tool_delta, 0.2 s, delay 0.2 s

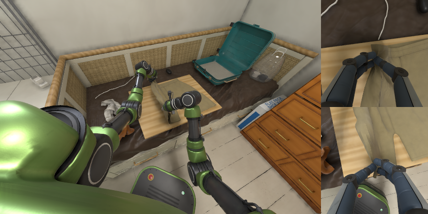R 47 557 418, -10 87 48, 97 -1 23, 0, tips 0 -3 145, 12 6 148, -12 12 145. L -79 629 802, -7 90 44, 98 -1 18, 0, tips 0 6 145, 12 -5 147, -12 -5 147. Base. Head 22 52. Camera 769, 0 79 61, 100 0 0

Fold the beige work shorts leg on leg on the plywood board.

R534567471493515507500t500512494i500484493m500496499 L516531486497510498500t500486493i500511495m500511495 B500500500
